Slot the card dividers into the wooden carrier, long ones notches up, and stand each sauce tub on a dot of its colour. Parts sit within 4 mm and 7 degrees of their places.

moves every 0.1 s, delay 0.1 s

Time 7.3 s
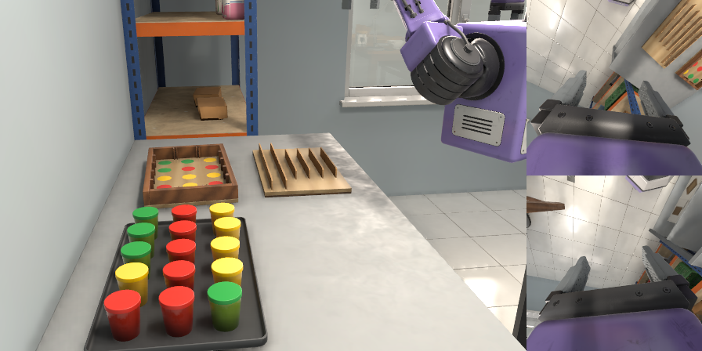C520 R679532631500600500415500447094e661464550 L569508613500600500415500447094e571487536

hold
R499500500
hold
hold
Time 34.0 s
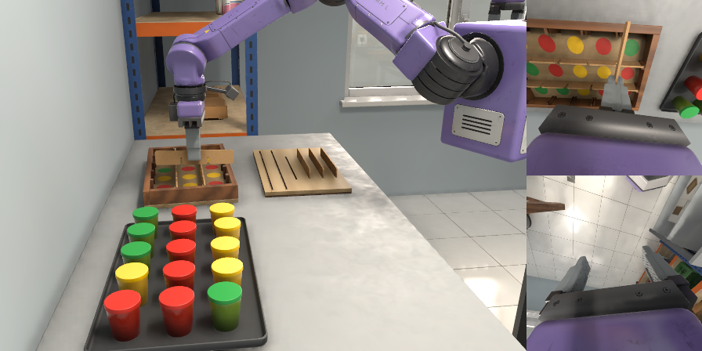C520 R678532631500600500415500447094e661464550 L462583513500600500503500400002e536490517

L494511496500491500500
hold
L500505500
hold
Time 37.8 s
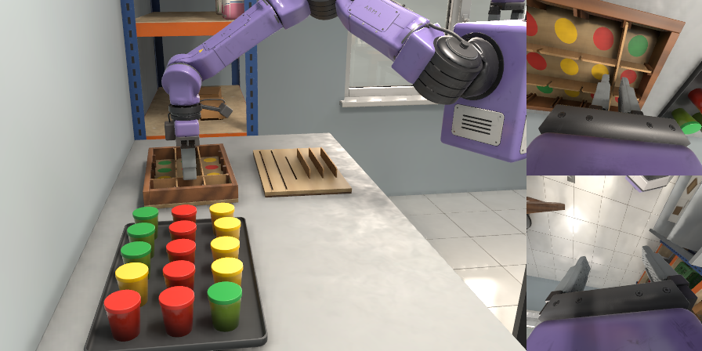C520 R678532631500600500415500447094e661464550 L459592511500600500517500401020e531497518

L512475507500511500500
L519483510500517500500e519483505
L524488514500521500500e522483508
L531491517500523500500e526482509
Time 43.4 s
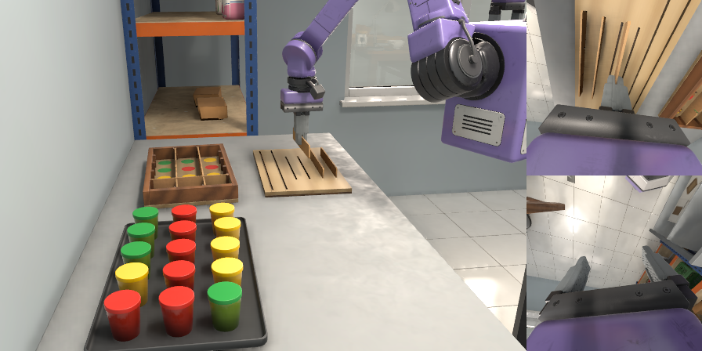C520 R679532631500600500415500447094e661464550 L522585548500600500402500482002e573470518

L460495503500476500500
L457497503500476500500
L456499504500476500500
L458499504500476500500
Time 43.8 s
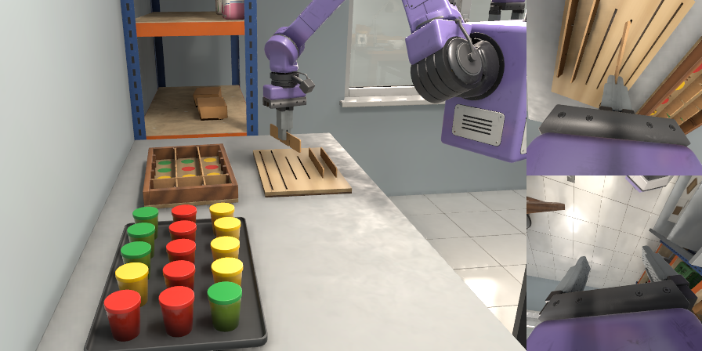C520 R679532631500600500415500447094e661464550 L511582549501600500409501458002e568473520

L459500504500476501500
L461500503500475501500e480518513
L461500503500475501500e480519512
L461500503500475501500
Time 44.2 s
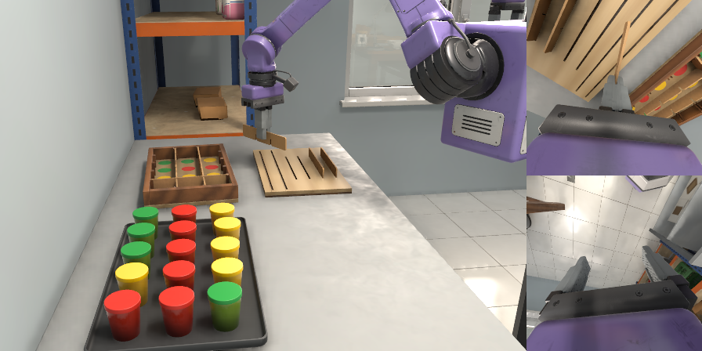C520 R678532631500600500415500447094e661464550 L499582550501600500423501437002e561478524

L460500504500475500500
L461500504500475500500
L461500504500475500500
L461500503500475501500
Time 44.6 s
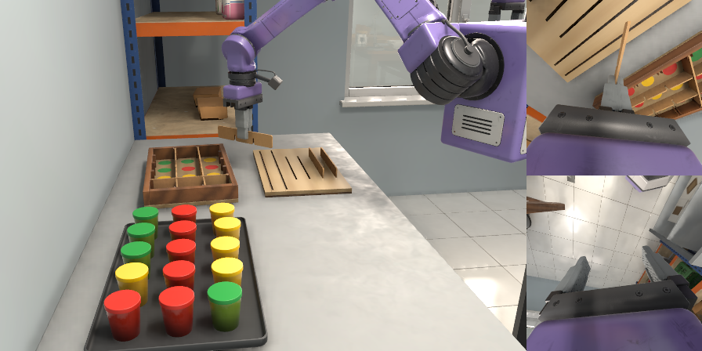C520 R679532631500600500415500447094e661464550 L487582551501600500443501418002e554484527

L461500503500476501500
L460500503500476501500
L459500504500476501500
L456500504500476500500
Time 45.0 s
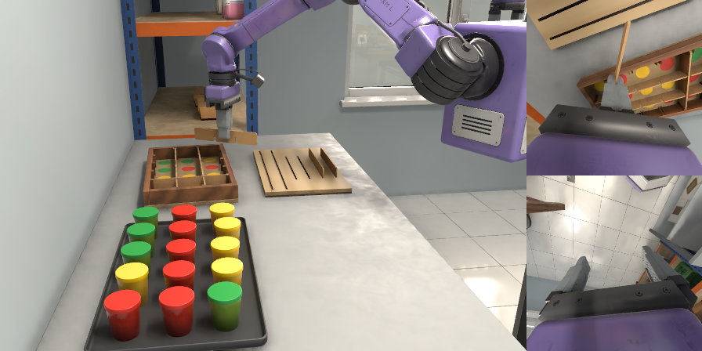C520 R679532631500600500415500447094e661464550 L476582552501600500463500407002e546491527

L453501505501476500500
L454502504501476500500
L458504503500476501500
L467506502500476501500
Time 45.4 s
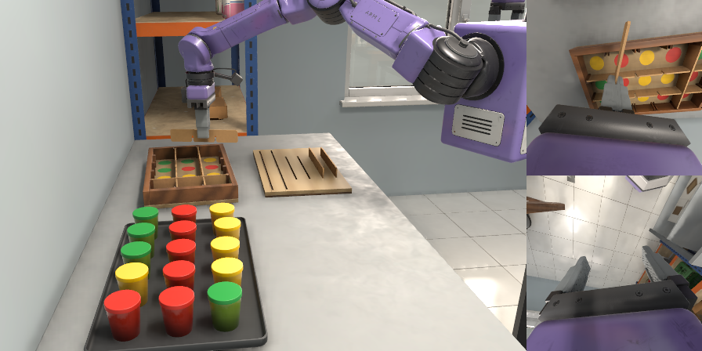C520 R679532631500600500415500447094e661464550 L461582554501600500491500400002e535501526

L476507502500479501500
L486509501500485501500
L493510501
L497509500
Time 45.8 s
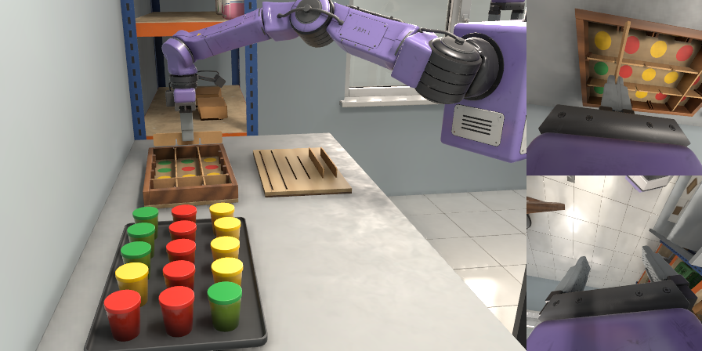C520 R678532631500600500415500447094e661464550 L452584555501600500512500401002e527512523

hold
hold
hold
hold
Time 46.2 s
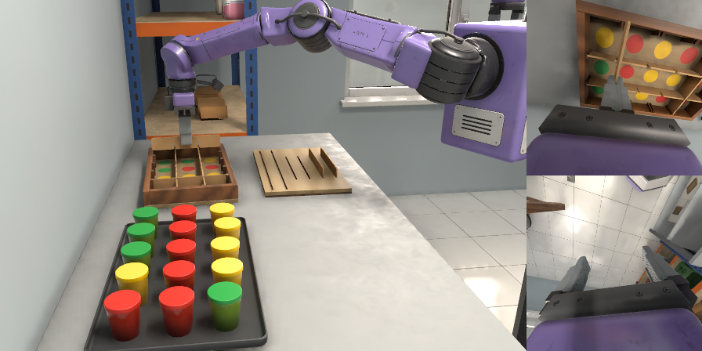C520 R678532631500600500415500447094e661464550 L451587555500600500517500401002e527514523

hold
L500501500500499504500
L499502500499499507500
L499504501499499508500
L499505500499500505500
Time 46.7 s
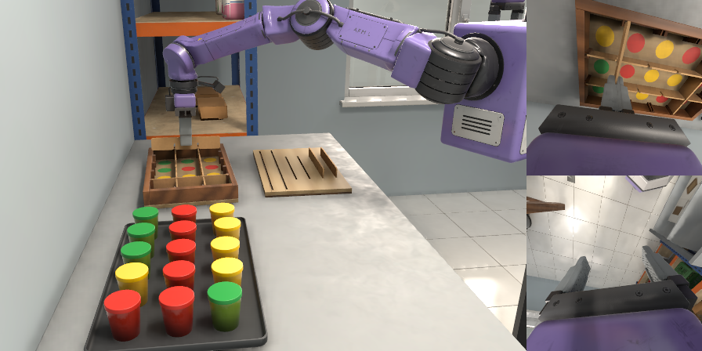C520 R678532631500600500415500447094e661464550 L451587555496600500517500402002e528512524

L500507500
L500508499
L502508500
L503507501
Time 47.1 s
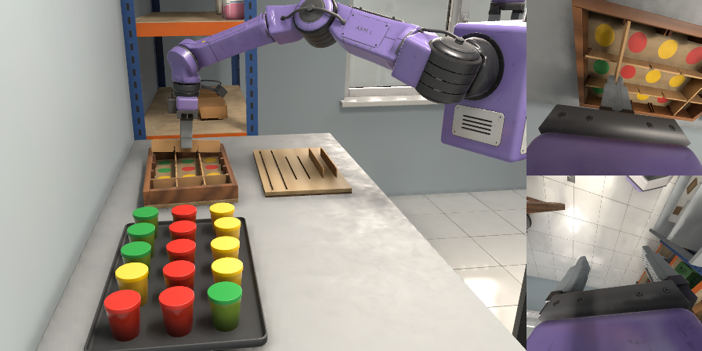C520 R678532631500600500415500447094e661464550 L451589555493600499517500401002e530511526

L503508501500500499500
L502507501500500497500
L500507501501500495500
L499508500501500493500
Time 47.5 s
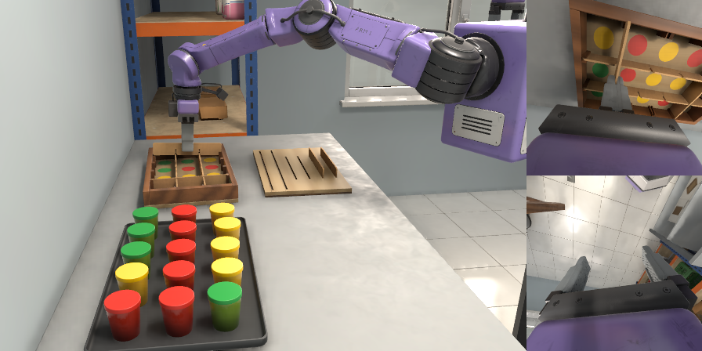C520 R679532631500600500415500447094e661464550 L452591555495600499517500401002e530512526

L499508500
L499507500
L499507500501499499500
L500507500
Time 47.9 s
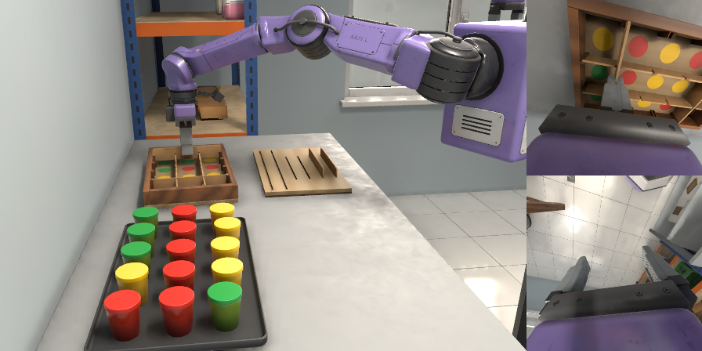C520 R678532631500600500415500447094e661464550 L451594555500600500517500401002e526517523

L500508500
L500509500
L500509500
L500508500500500500518
